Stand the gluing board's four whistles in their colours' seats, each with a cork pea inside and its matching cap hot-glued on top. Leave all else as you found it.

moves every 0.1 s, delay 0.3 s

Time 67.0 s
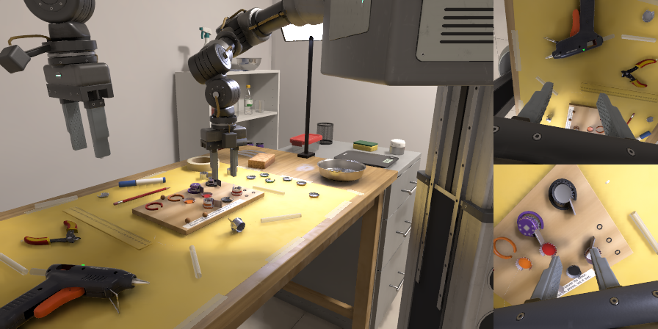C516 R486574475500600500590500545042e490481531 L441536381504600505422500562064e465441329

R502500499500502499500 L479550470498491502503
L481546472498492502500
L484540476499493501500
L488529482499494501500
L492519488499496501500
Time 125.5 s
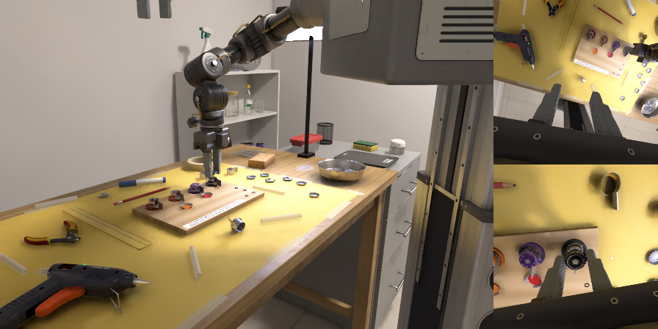C516 R474579494500600500547500588031e505485541 L462482414497599513547490588042e481407344

R500501499
R500503499
R500506499
R500507500
R500505500
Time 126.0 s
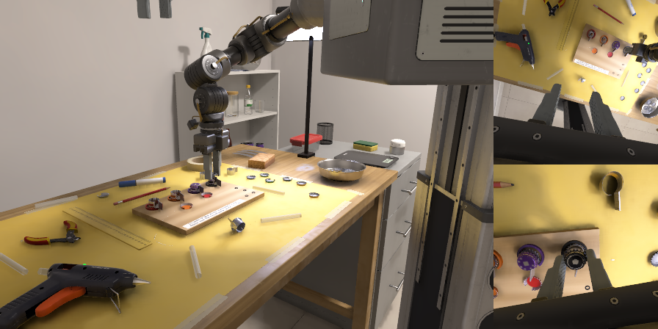C516 R474580494500600500547501588031e504486540 L462482414497599513547490588042e481407344

hold
hold
hold
R500501499
R500503499500500500492
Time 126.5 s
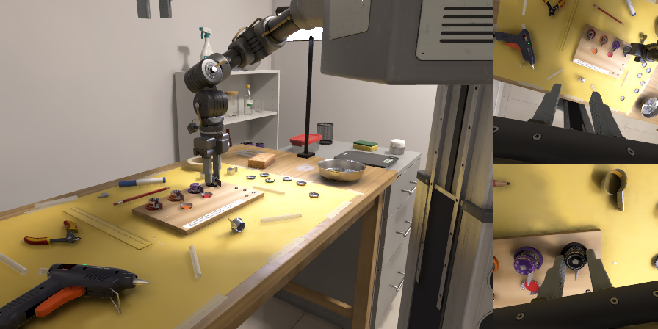C516 R474583494500600500547500588031e504487540 L462482414497599513547490588042e481407344

R500505500
R500504500
R500504500500500500504
hold
hold
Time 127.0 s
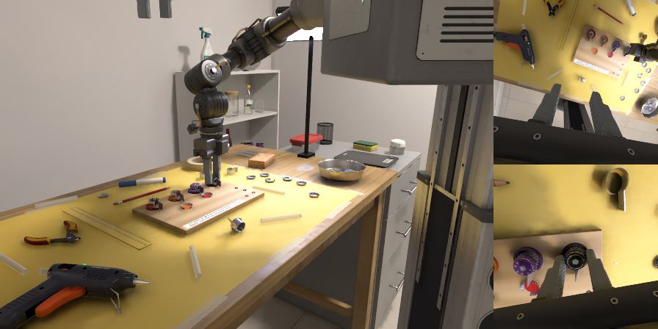C516 R474583494500600500547501588031e504487540 L462482414497599513547490588042e481407344

hold
hold
hold
hold
hold
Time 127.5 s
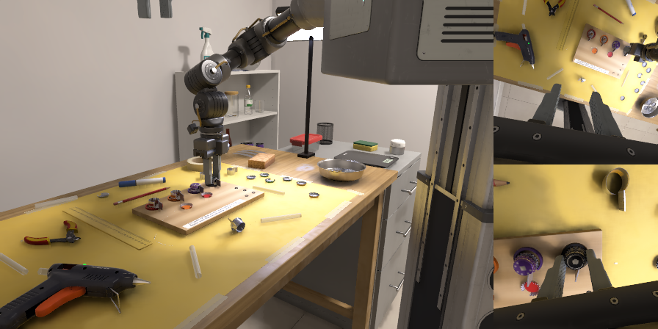C516 R474583494500600500547500588031e504488539 L462482414497599513547490588042e481407344

hold
R500503500 L497506497500497499500
R500501500500500499511 L494513493500493499504
L489524486499488498500
R500500500 L486533481499484498505
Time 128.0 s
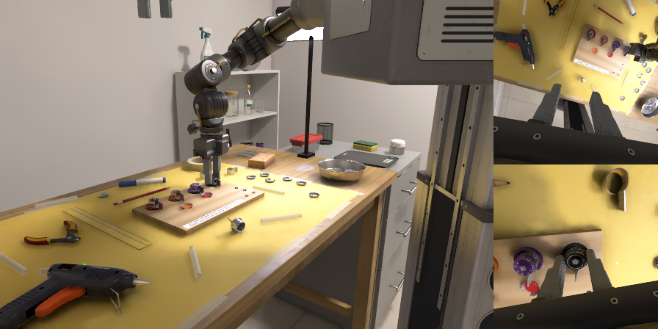C516 R474583494500600500547500588031e504488539 L462482413497599513547490588042e481407344

R500496500 L483542475499480497500
R500489499 L481547471499476497504
R500480494 L480551469498475497500
R499475485e488486497 L479553468498474497503e485535481
R498480469e473488486 L479552468498474497500
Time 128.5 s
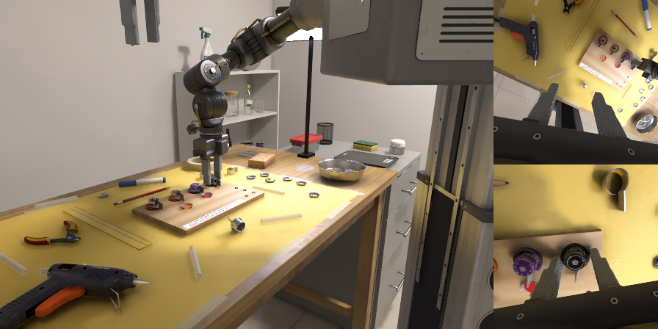C516 R474583494501600500547500588042e504487539 L457495406497599512526489596050e475416339

R497489456e461491475 L479552468498474498504
R497496453500499500500e458493469 L479553468498474498500
R497499459e463494469 L479553468498474498504
R498500472e475497477 L479552469498474498500
R499499482500500500500e484498484 L480552470498474499504
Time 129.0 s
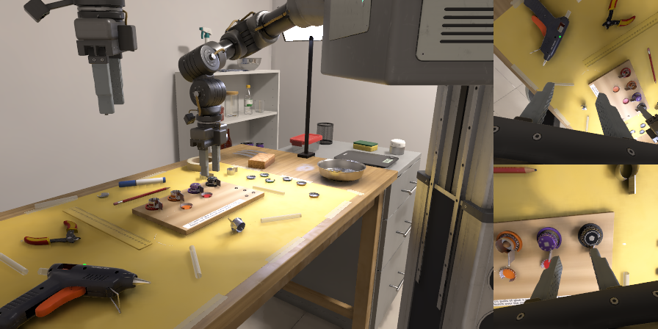C516 R474574483500600500547500588042e495483535 L447520391498600508481492598061e467434329

R500500492e492499492 L480552470498474499500
L480552469498474499504
R500500500 L479552469498474500500
L479550469498475500500
L482545473498477500500
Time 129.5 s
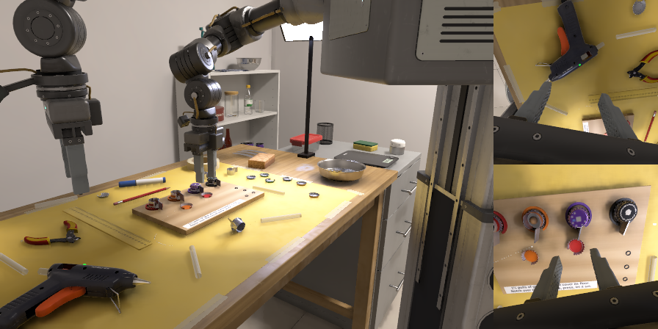C516 R473574470500600500546500589042e483481524 L437547375500600504440496580069e464453323

L485538478498481500503
L489527484499486500500
L492518489499491500500
L496509494500495501500
L499504498500498501500
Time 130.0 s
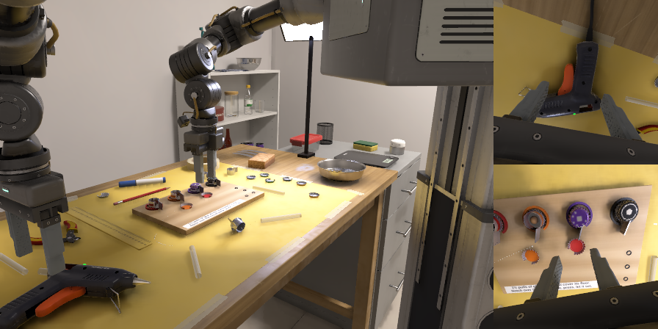C516 R473574470500600500546500589042e483481524 L428571360500600501413500549076e464472321

hold
hold
hold
R500505500
R501511500
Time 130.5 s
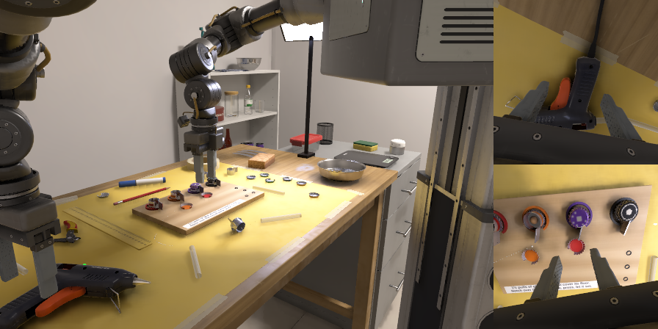C516 R473574470500600500546500589042e483481524 L426576357500600500409500541076e465476321

R501519500
R500525500
R500523500
R501516500
R500508500
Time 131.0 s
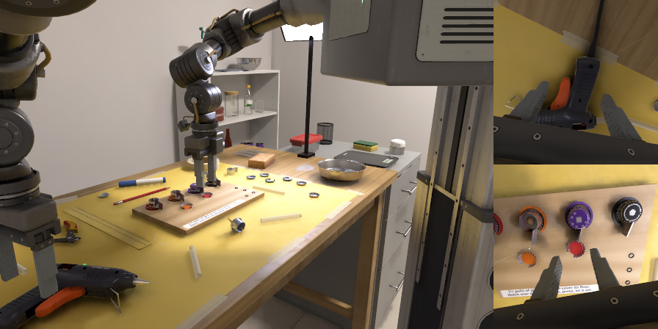C516 R473578470500600500546500589042e484483524 L426576357499600500409500541076e465476321

hold
hold
R500500500500500500487
hold
hold
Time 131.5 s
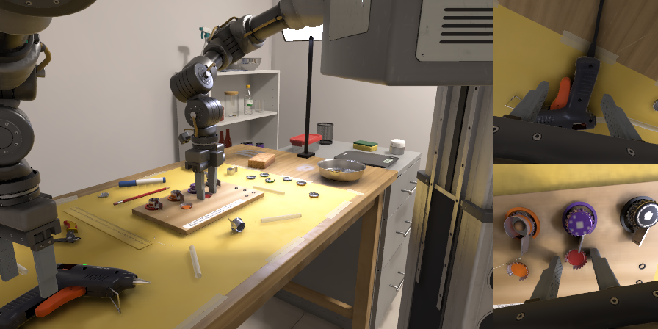C516 R473585470500600500546500589042e484488523 L426576357499600500409500541076e465476321

hold
hold
R500499500500500500497
hold
hold
